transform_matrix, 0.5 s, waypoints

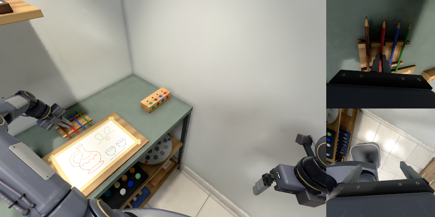R 241 -270 165, 0 0 -100, 0 -100 0, 110. L 428 577 24, 29 -25 -92, 82 -43 38, 6. Base. Camera 51 18 627, 69 14 -71, 20 -98 0
right matrix: 1.000 0.000 -0.002 0.241 0.000 -1.000 -0.001 -0.270 -0.002 0.001 -1.000 0.165; gripper: 0.110
left matrix: 0.495 0.819 0.289 0.428 0.865 -0.434 -0.252 0.577 -0.081 0.375 -0.923 0.024; gripper: 0.006
base: 0.000 0.000 0.000

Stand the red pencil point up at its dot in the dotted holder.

right matrix: 1.000 0.000 -0.001 0.241 0.000 -1.000 0.000 -0.270 -0.001 0.000 -1.000 0.165
left matrix: 0.471 0.834 0.287 0.430 0.878 -0.411 -0.247 0.575 -0.089 0.368 -0.926 0.046; gripper: 0.004
